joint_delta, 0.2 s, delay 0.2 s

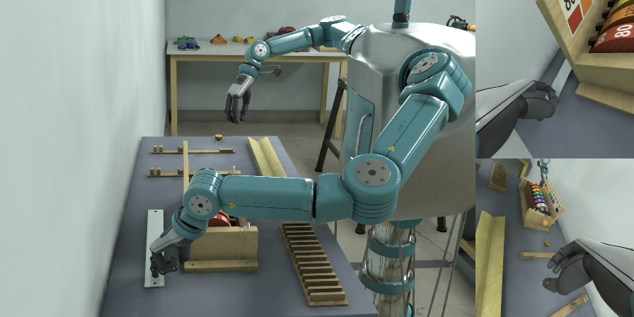R joints 50 95 -58 113 111 -45 -39, 387 -397 152, 0 0 -100, 69 72 0, 20, tips 15 29 125, 24 65 126, 6 64 126. L joints 53 44 -49 69 71 -62 -13, 558 328 23, -19 1 -98, -88 45 17, 0, tips 32 -78 94, 28 -110 121, 5 -40 64. Torso joints 360. Base. Camera 531 1236 601, -8 -94 -34, -100 8 3

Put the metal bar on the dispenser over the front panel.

R501499501500498498503500t500500500i500501500m500500500 L442565513564457572613500t501499500i500503501m500500500 B500500500
